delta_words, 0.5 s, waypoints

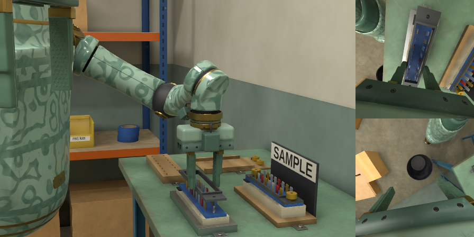R -130 47 418, 0 100 0, 14 0 99, 110. L 57 306 918, -1 100 1, 96 0 26, 43. Base. Camera 384, 0 18 98, 100 -1 0

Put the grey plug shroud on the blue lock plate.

R away 1 L right 1 down 10 near 3 tipaway 0 close 10 B500500500
